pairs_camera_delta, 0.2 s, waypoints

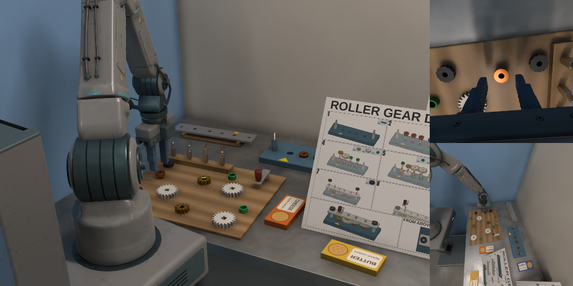R -144 50 1513, 5 90 44, 48 -41 78, 40. Base. Camera 765, -5 -90 -44

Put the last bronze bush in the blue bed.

position x=+1 y=+12 z=+6 | base forward=+0 left=+0 turn_left=+0.0
